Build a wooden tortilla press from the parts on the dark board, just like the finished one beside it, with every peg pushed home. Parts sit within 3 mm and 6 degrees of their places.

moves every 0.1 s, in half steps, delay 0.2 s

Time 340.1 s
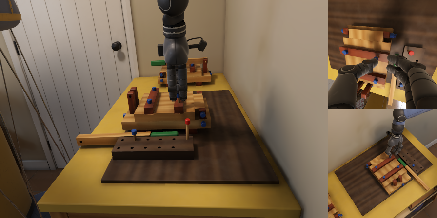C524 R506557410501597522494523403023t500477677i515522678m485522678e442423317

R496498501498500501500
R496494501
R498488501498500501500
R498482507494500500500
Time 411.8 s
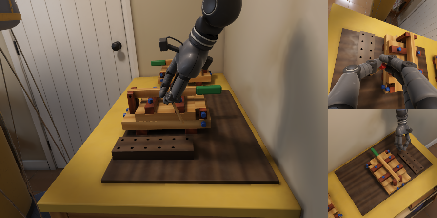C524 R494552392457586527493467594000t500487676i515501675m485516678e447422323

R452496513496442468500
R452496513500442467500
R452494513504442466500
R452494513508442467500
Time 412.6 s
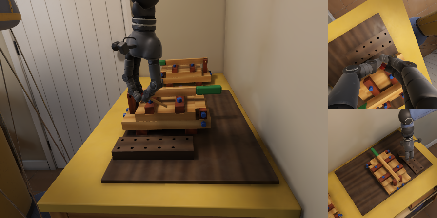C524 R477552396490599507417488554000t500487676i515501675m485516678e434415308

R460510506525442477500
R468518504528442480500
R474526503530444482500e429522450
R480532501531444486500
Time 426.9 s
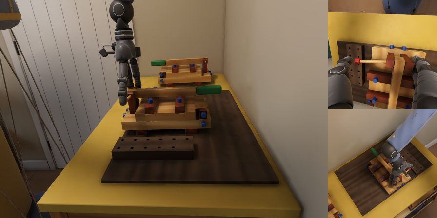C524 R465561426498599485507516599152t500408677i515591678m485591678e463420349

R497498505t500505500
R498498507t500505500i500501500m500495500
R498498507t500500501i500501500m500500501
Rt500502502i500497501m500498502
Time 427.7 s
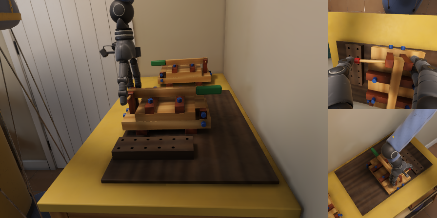C524 R465561427498599484507516599151t500413678i515586679m485586679e463420350

hold
Rm500498501
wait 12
R497498503501502498500
R497500503t500504501i500497501m500497501
R497502503504500499500t500505501e495498489
R498502501506502498500i500497501m500497501e491498480
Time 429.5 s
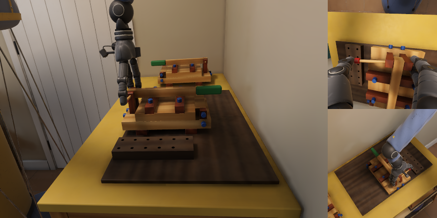C524 R464562427499599485508515599150t500413678i515586679m485585679e463420349

R498502501506502498500i500497501m500496501e487508474
R496502499506502500500i500496501e486508471
R496502501506502500500t500505502e487508472
R496502501506502498500
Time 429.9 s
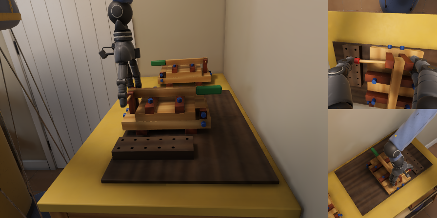C524 R464563427499599490509511599149t500413677i515586679m485584679e461420345

Ri500497501
R496500501502500499500
R496498501502500499500
hold
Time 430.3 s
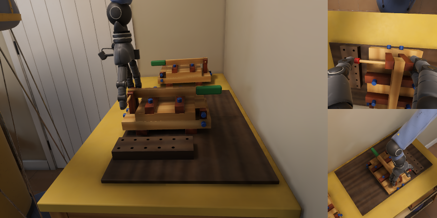C524 R464563427499600492510508599149t500413678i515585679m485584679e460421342

hold
R497498503
hold
hold
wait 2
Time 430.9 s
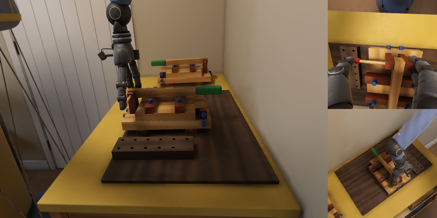C524 R464563427499600493510507599149t500413678i515585679m485584679e459421342

hold
hold
hold
hold
R499498502500500500500
hold
hold
hold
hold
hold
hold
hold
hold
hold
hold
hold
hold
Rt500506502
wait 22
Rt500511503i500493502m500493502
R497498505501500502500t500521505i500485504m500486504
R498498509t500526505i500481504m500481504
R498498509i500482504
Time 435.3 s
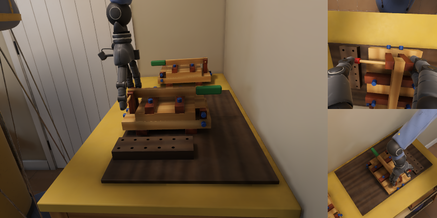C524 R464563427499600494510506599140t500419679i515582680m485581680e459422342

R498498509t500519502i500483503m500483502
R498498509t500517501i500483502m500483502
R498500509t500518501
R498500509t500522501i500484501m500485501
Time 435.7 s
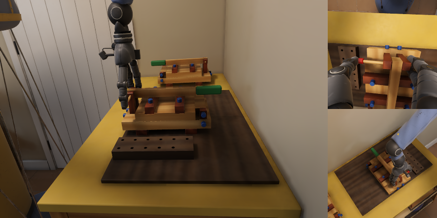C524 R464563429498600493510507599130t500423679i515576681m485575681e460422343

R498498509t500523502
R499498511t500524502
R498498509t500522500i500483501m500484500
R498498509i500483501m500484500
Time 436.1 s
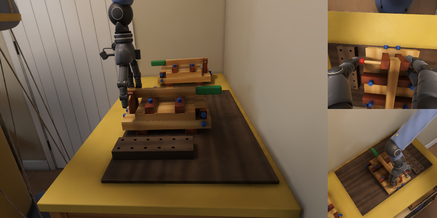C524 R464564430498600493510507599120t500429679i515572680m485570681e461422344

R499498511t500521500i500483500m500485500
R498498509t500519499i500482499m500484499
R498498509t500519498i500482499m500484499
R498498509t500520498i500482499m500484499
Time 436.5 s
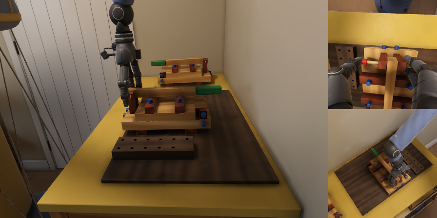C524 R465564432498600493510507599104t500437679i515565680m485563680e462422346

R498496509t500520498i500481499m500483499
R496496509t500520498i500480499m500482499
Rt500519497i500479498m500482498
R497496503t500519497i500478497m500481497
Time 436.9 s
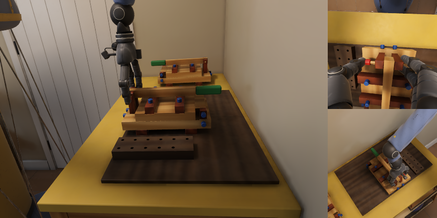C524 R465564433499600493511507599084t500448677i515557679m485553679e462423348

R496496501t500489500i500503499m500507499
Rt500485500m500511500
Rt500484500i500505499m500515500
Rt500495500m500507500
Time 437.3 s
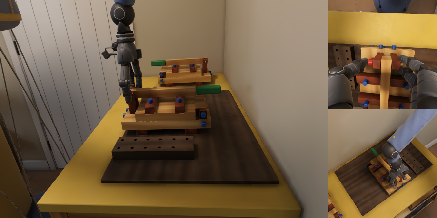C524 R465564434499600493511507599092t500442677i515556678m485556678e462423348

R499498502498500501500t500502500i500501500m500501500
Ri500499500m500497500
hold
hold
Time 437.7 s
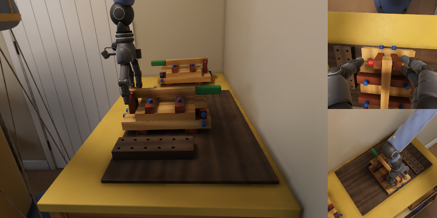C524 R465564434498600493511507599095t500441677i515558678m485559678e463423348

hold
hold
R499498502t500507500i500491500m500492500
R500498506500498500500t500510500i500488500m500488500
R498498509t500509500i500500501m500495500
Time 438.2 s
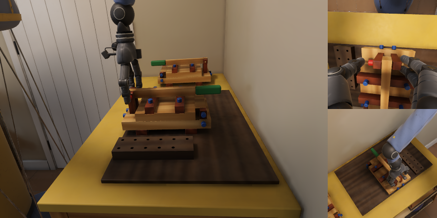C524 R465564434498600493511507599090t500443677i515556678m485555678e463423348

R498498509499498498500t500504500i500503500m500501500
R498496509t500503500i500495500m500497500
R498496509t500512499i500486499m500487499
Rt500521496i500480498m500481498
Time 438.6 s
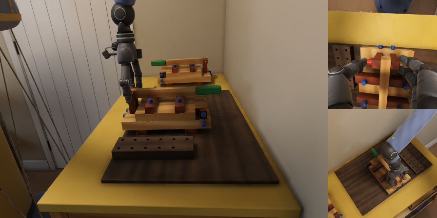C524 R465564435499600493509507599080t500450677i515553678m485551678e463423350

R497498505498500501500t500525496i500482498m500483498
Rt500526495i500480498m500484498
Rt500522496i500481497m500490498
Rt500517497i500484498m500501500
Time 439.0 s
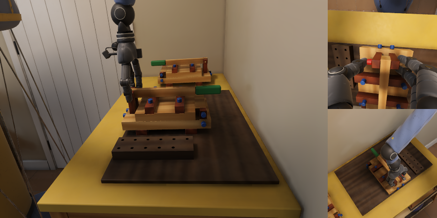C524 R465564436499600492510508599071t500452676i515550678m485540677e464423351

Rt500512499i500488499m500506501
Rt500508499i500490499m500508501
Rt500506500i500491500m500509501
Rt500505500i500492500
Rm500506501
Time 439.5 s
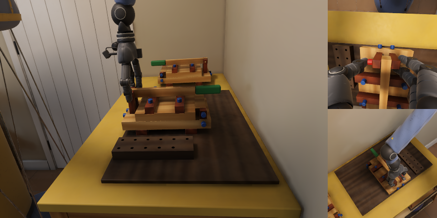C524 R465564436499600492510508599073t500451677i515552678m485542678e464423351

Rt500510499i500489499m500501500
Rt500514498i500486499m500498500
Rm500497500
hold
Rt500512498i500488499m500499500
hold
Rt500511499
hold
R497498503t500510499m500500499
R496498501m500501500
hold
R496498499t500512498m500499500
Re499494498
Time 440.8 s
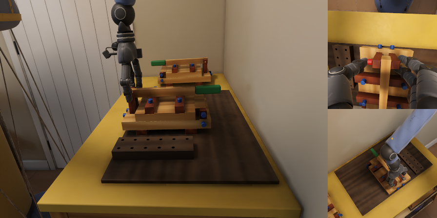C524 R465564436499600492510508599073t500451676i515551678m485543678e464423351

R498498499
hold
hold
hold
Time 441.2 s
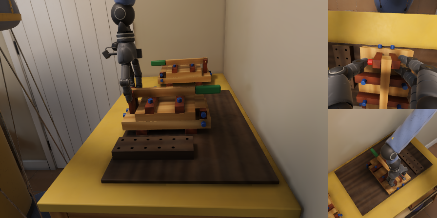C524 R465564435499600492510508599073t500452676i515552678m485543678e464422351

hold
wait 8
R498498499
R498498499498502501500
R498498499
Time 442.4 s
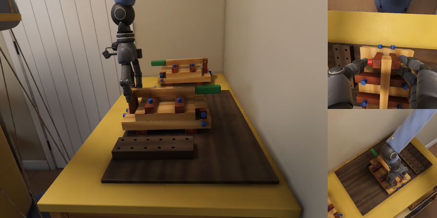C524 R465564435499600492510508599073t500453676i515552678m485543678e464422350

R498498499498502501500
R498498499500504500500
R498498499t500509499i500487499
hold
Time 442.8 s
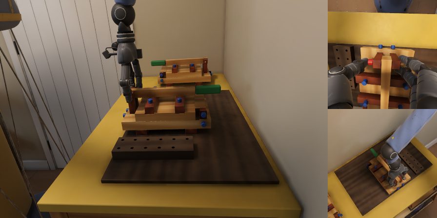C524 R465564435498600493512508599072t500453676i515553678m485544678e463422350

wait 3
Rt500508499i500487499
hold
hold
R498496499498502499500
R498496499498504499500
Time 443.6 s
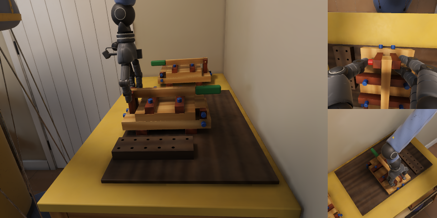C524 R465564434498600493512507599072t500453676i515553678m485544678e463422349

R500498500498504501500
R500498500498504501500
R498498501500504500500
R498498501500504500500
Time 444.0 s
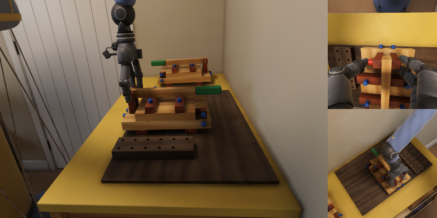C524 R465564434498600492514508599072t500453676i515553678m485544678e463422350

hold
hold
hold
hold
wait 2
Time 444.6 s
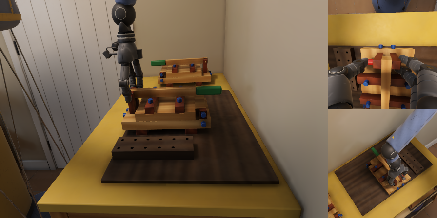C524 R465564434498600493516508598072t500453676i515553678m485544678e463423349

hold
hold
R499496502498500499500
R499496502498498499500
hold
R497498503500498500500
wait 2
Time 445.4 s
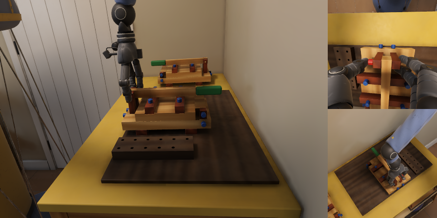C524 R465564434498600492514508599072t500453676i515553678m485543678e463423350

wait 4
Rt500504500i500494500m500499500
Rt500501500i500500501m500500501
R498500501t500499500i500502500m500502500
Rt500497500i500503500m500503500
Rt500496500i500503500m500505500
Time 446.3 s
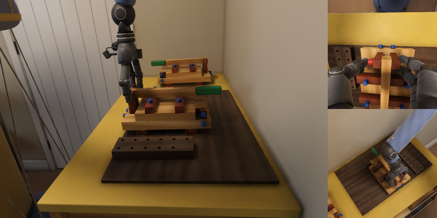C524 R465564434498600492514508599074t500452676i515554678m485544678e463423350

Rt500491500i500507500m500512500
R497496503t500486500i500514500m500521500
Ri500510500m500520499
R499494502i500502499m500508499
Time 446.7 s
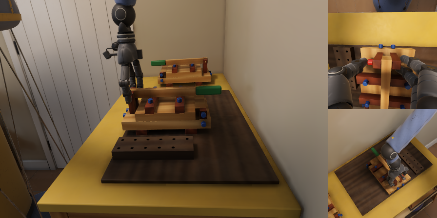C524 R465564434498600492514508599094t500443676i515563678m485556678e463423350

R499492502i500496500m500499500
R498482501i500496500
R498470499
R502454491
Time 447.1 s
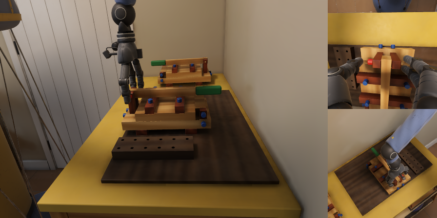C524 R465563434498600492514508599105t500436676i515564678m485564678e463422350

R506442476i500499500
R518436448502500499500
R525438421504500499500e448454410
R533442403504500499500
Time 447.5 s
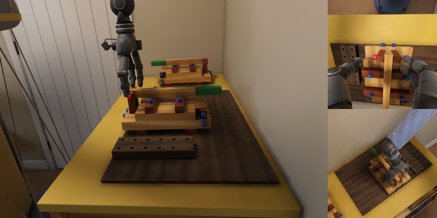C524 R467552428499600493514507599104t500436676i515563678m485563678e459415341

R536442393504500499500
R537446389504500499500
R538444391504500499500e418476408
R536446398504500499500e422478421
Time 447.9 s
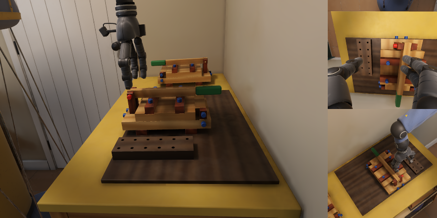C524 R474541409499600496514504599104t500436676i515563678m485563678e443407318

R534450407e428486430
R523462430502502499500e446494450
R514476457
R506488482
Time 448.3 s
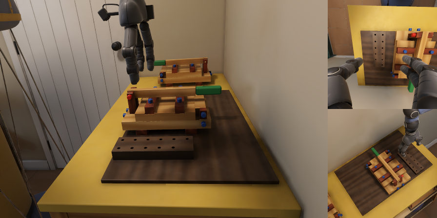C524 R482531388500600500514500599104t500436676i515563678m485563678e428404303

R501494496
hold
hold
hold
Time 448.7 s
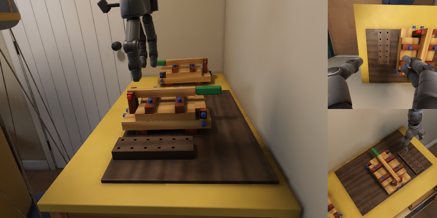C524 R484529383500600500514500599104t500436676i515563678m485563678e426403302

hold
hold
hold
hold
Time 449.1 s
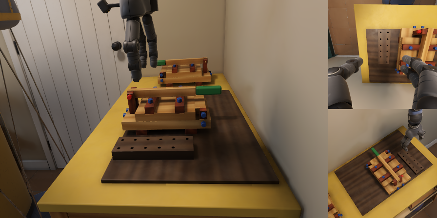C524 R483529383500600500514500599104t500436676i515563678m485563678e426403302

hold
hold
hold
hold
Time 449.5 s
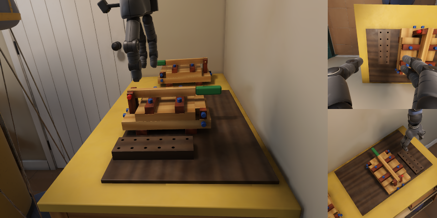C524 R483529383500600500514500599104t500436676i515563678m485563678e426403302

done
